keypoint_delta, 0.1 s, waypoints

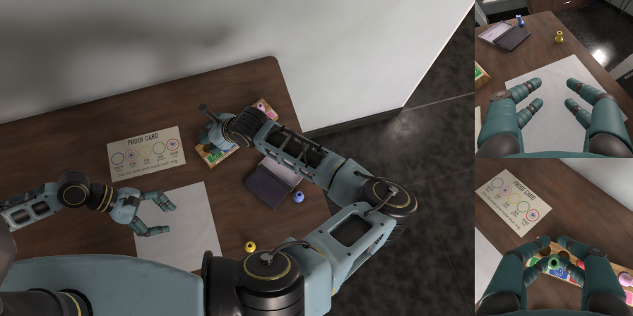R -131 911 414, -48 82 32, 54 -1 84, 9, tips 19 -12 131, 19 13 131, -19 14 129, -19 -13 129. L -244 922 198, 74 65 -16, -21 0 -98, 36, tips 18 26 131, 19 -26 131, -19 -25 131, -19 26 131. Base. Camera 998, -7 93 35, 100 7 0

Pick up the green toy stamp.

R509504402489499457474500464t500499500i500501500m500484493r500516493 L564524572487514497489514506t500500500i500500500m500500500r500500500 B500501500
